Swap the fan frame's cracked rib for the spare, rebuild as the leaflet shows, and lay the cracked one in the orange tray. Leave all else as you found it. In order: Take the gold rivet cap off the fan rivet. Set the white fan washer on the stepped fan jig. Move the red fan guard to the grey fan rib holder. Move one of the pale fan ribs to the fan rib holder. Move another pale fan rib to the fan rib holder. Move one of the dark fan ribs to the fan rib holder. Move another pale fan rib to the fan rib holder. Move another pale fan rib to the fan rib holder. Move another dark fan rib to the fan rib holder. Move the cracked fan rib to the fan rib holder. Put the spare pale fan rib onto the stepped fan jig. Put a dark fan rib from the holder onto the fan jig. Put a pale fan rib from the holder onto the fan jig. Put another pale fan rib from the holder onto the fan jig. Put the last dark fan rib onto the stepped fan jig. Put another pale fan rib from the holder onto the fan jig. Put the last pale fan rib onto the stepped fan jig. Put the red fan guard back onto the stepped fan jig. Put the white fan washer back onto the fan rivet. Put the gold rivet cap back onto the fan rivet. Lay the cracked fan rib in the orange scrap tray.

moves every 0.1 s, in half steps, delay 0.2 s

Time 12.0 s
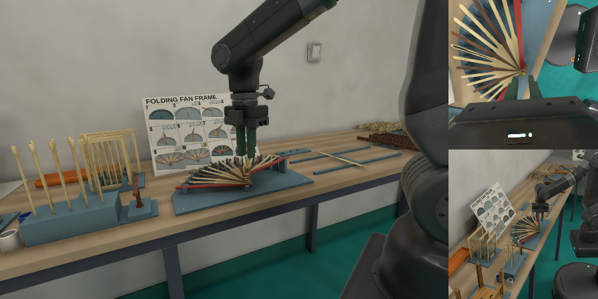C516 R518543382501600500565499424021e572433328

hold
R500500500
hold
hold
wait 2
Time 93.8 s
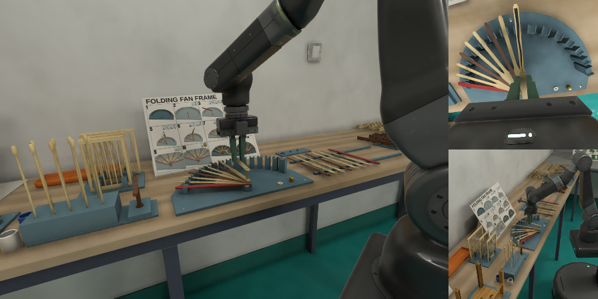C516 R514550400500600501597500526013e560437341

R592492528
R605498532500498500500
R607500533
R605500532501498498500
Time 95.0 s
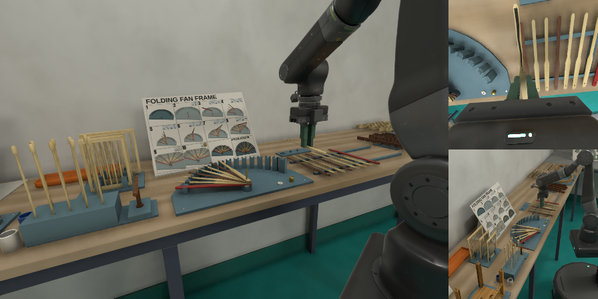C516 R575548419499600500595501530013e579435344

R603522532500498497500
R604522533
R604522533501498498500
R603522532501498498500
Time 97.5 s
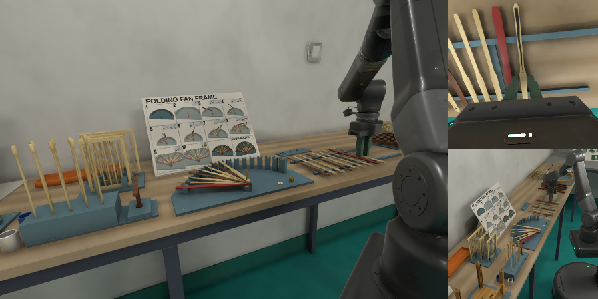C516 R632566438500600500594500534021e600448374

hold
R498488499
R493476496
R469472486
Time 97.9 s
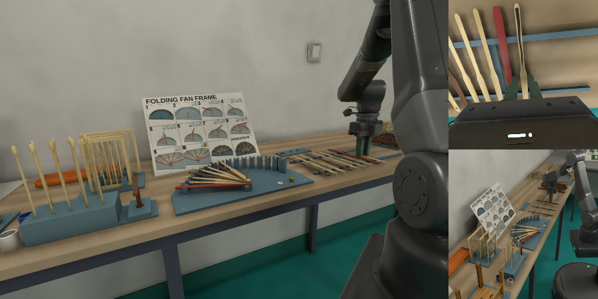C516 R632566438500600500594500534021e600448374

R445474478
R426482472
R422490471
R435500474
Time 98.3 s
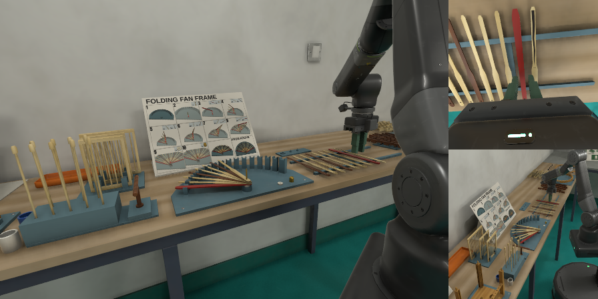C516 R624560435500600500594500534021e597444369

R452504479
R472510489
R488514495
hold
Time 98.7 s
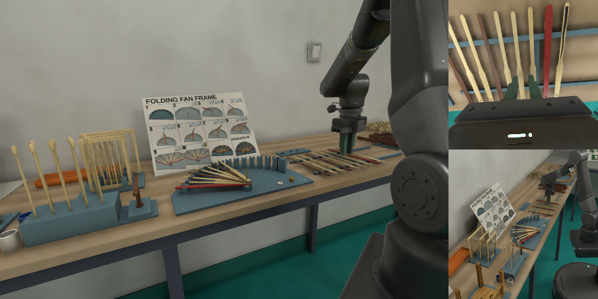C516 R611560430500600500594500534021e591441363

hold
hold
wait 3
R498508496
R498514493
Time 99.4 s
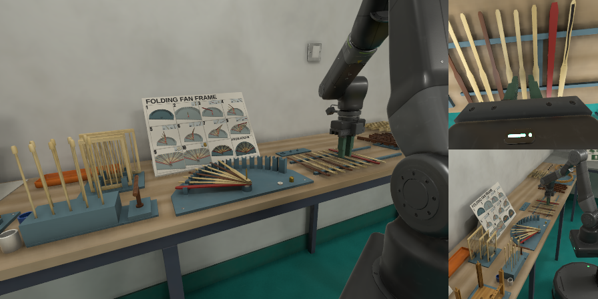C516 R611562430500600500594500534021e590441364

R497516495
R498514496
hold
hold
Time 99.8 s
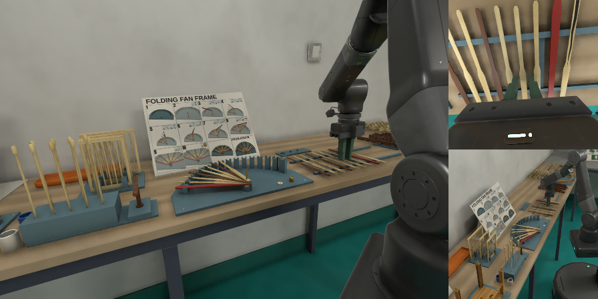C516 R611565429500600500594500534021e590442365

R498498499500498500488
hold
hold
hold
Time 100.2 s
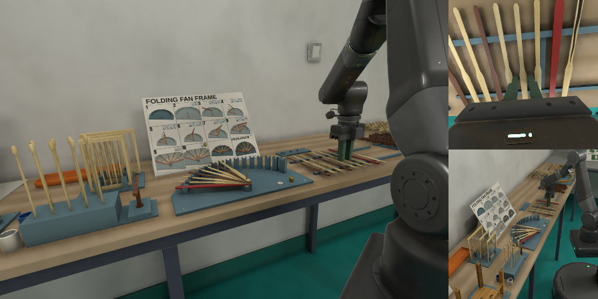C516 R611566429500600500594500534021e590442366

hold
hold
R500500497501502498496
R500500497501502498504
R498498499500500500500
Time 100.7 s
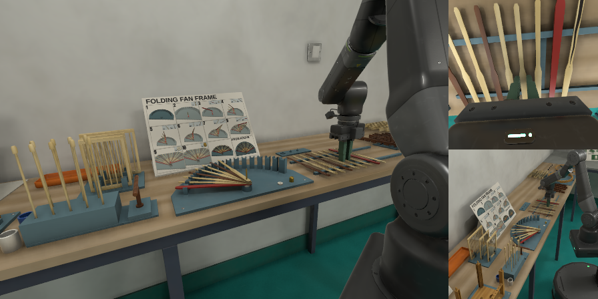C516 R611566429500600500594500535013e590442366

hold
hold
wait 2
R500488497
R493474496
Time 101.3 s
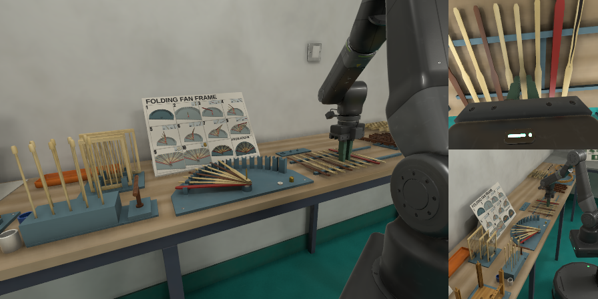C516 R611566429500600500594500534013e590442366

R470464489
R442460481
R420462475500502500500
R408466472
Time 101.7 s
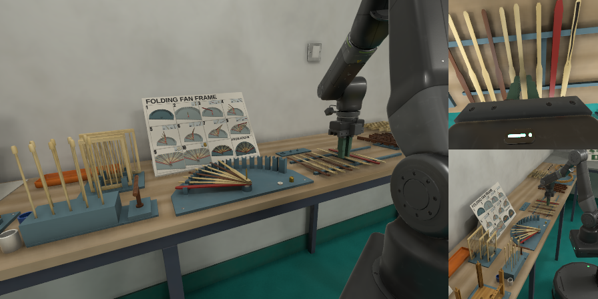C516 R608561428500600500594500534013e589440362

R403468471499502502500
R402468469500502503500
R402470469502502501500
R400472468500502500500
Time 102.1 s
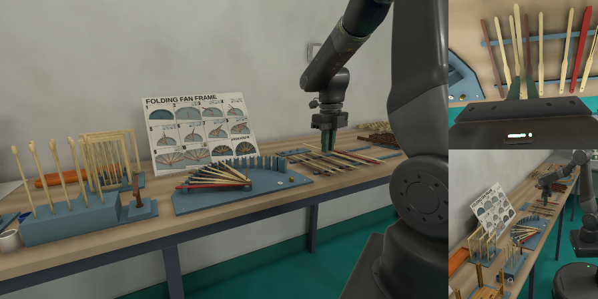C516 R589554423501600500594499533013e583436351

R400476468499504502500
R399482470
R399488470
R397490468499502502500
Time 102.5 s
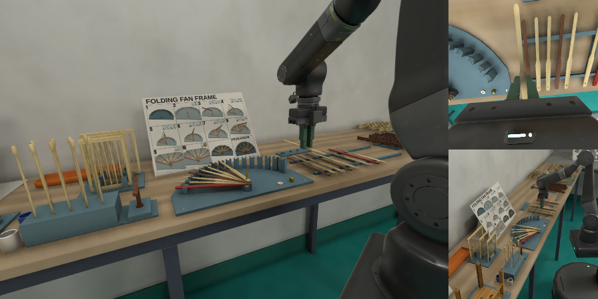C516 R568548416501600501595499531013e578434342

R397494468
R396498470502502501500
R396500470502504501500
R399500470
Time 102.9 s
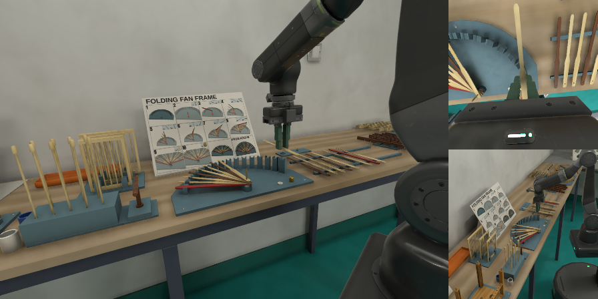C516 R546546409501600500596499530013e574434339

R405500472499502502500
R411500474
R428506479
R448514483500502503500
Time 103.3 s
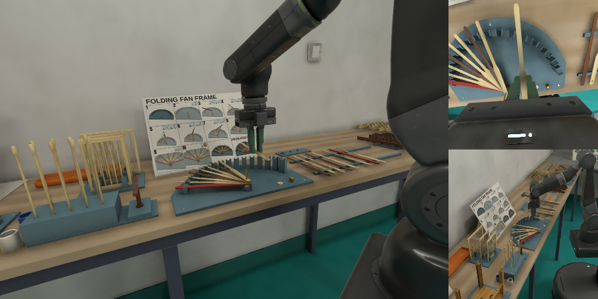C516 R525546403501600501596499528013e567435338

R473516492
R491516498
hold
R501502498
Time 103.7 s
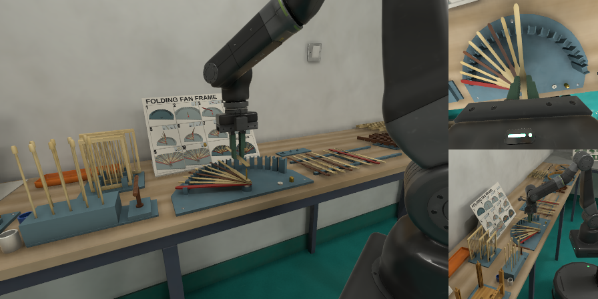C516 R513548399500600501596500527013e561437340

hold
hold
hold
hold
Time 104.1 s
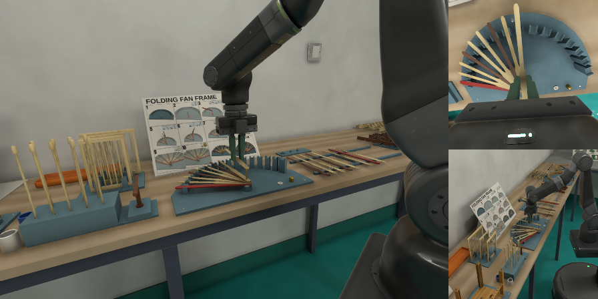C516 R513550399499600501596500527013e560437340

hold
R503498500
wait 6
R501504498
R501510498
R500514500
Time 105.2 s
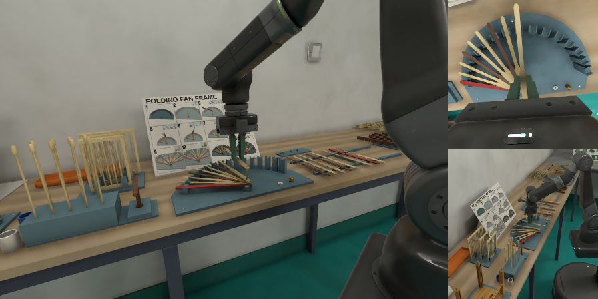C516 R513550399499600501596500527013e560437340

R500516500
R501522498
R501528498
R501526498500498500500
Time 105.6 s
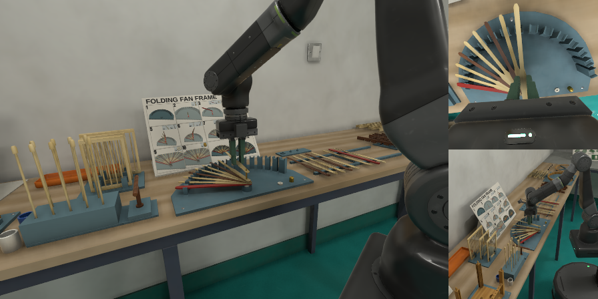C516 R513553400499600501596500527013e559438341

R501518498
R501508498500500500500
hold
hold
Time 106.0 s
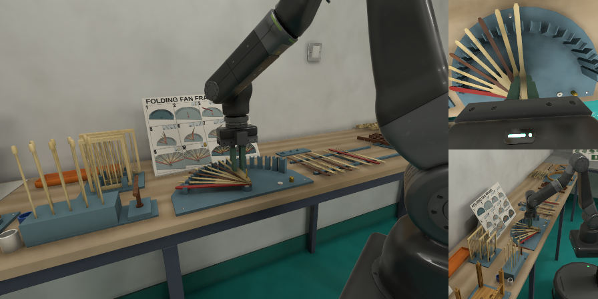C516 R513558399500600501596500527013e556439343

R501500498500500500510
R501500498500500500508
hold
R500500500
hold
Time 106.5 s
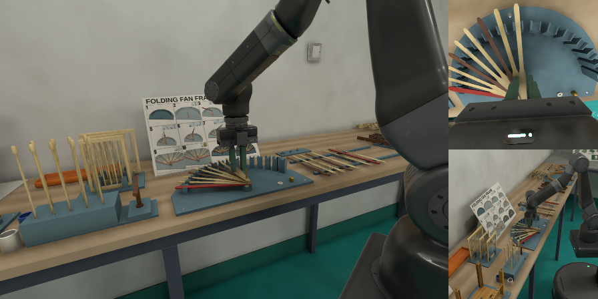C516 R513558399500600501596500527023e556439343

hold
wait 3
R501486498
R506470500
R520450504
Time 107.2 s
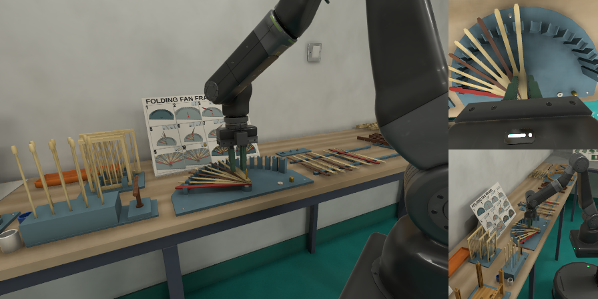C516 R513558399500600500596500527021e556439344

R542440510
R574454519500498500500
R598478525500496500500
R607494527500496500500
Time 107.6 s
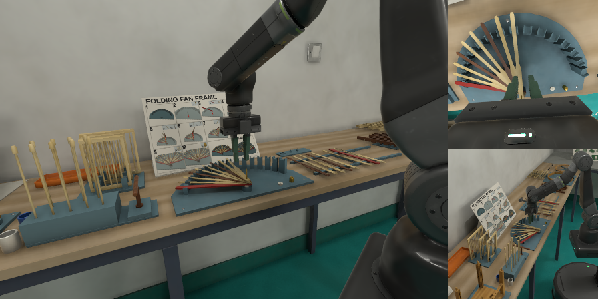C516 R517549401500600501596500527021e563436340

R608498529501496498500
R608500529500496497500
R608500529
R608504529500496500500
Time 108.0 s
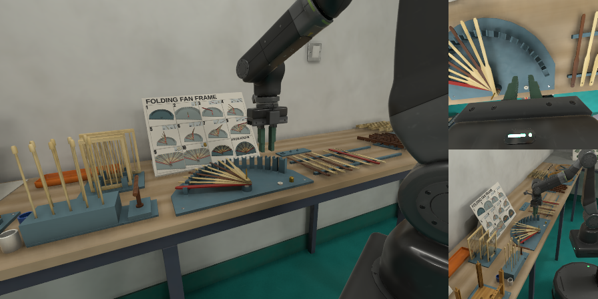C516 R539546407499600501595501530021e572434338

R605514529
R592536525501498498500
R576556519500498497500
R553560512
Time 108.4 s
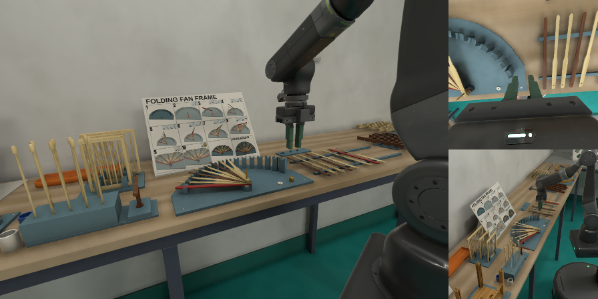C516 R562547413499600500595501532021e577434340

R535554509501498498500
R517540505
R506524500
R501510498
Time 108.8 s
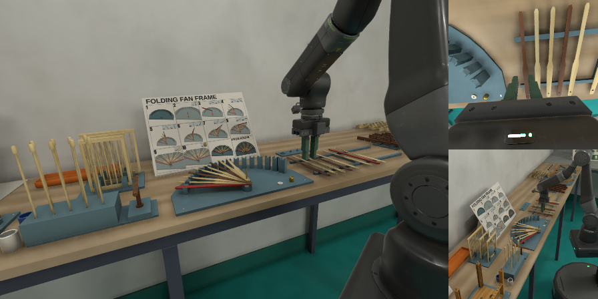C516 R574559417499600500594501534021e578436350

hold
hold
R498500499
hold
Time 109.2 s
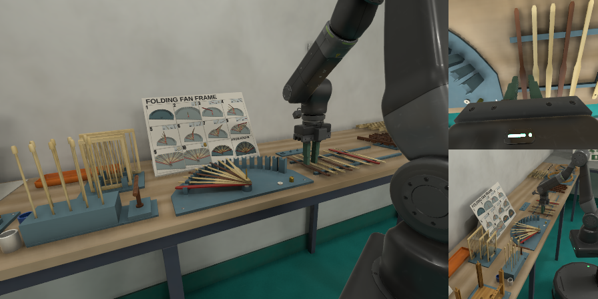C516 R575562417500600500594500534021e577437352

hold
hold
R498500499
hold
hold
R500498497
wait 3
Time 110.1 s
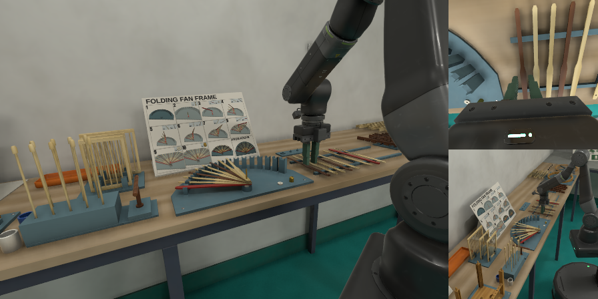C516 R575562417500600500594500534021e577437352

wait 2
R500508500
R501516498
R500518497
R500512497
R500506500
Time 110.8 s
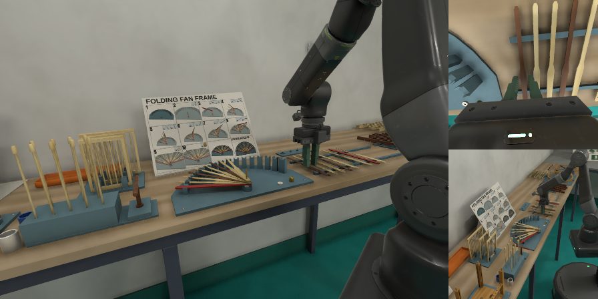C516 R575565417500600500594500534021e577438353

hold
hold
R500498497500500500488
hold
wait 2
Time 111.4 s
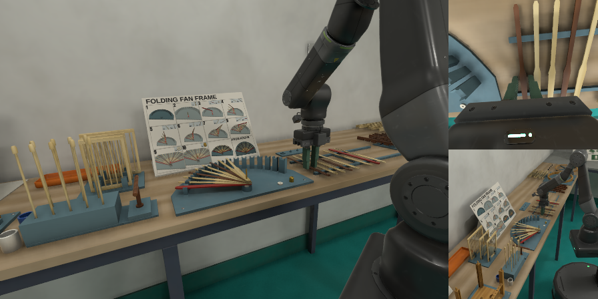C516 R575566417500600500594500534021e576438355

hold
hold
R500500500500500500496
R500500500500500500504
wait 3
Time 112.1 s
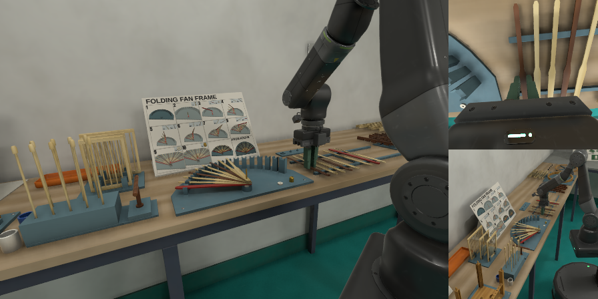C516 R575566417500600500594500534013e576438355

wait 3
R500488497
R497472497
R484450494
R470434489500504500500
R452426485500506500500
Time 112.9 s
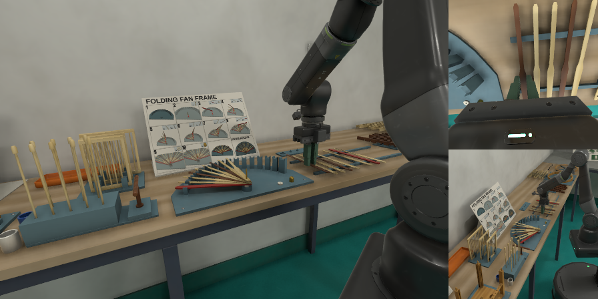C516 R574562417500600500594500534013e577437353

R434432482500508500500
R415454476500510500500
R405478472500510500500
R400494471499512502500
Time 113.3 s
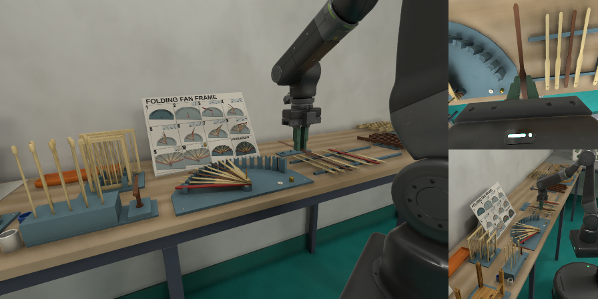C516 R562548413500600501596500529013e578434341

R398500471499512502500
R398502471499512502500
R398500471502512501500
R405500472502512501500
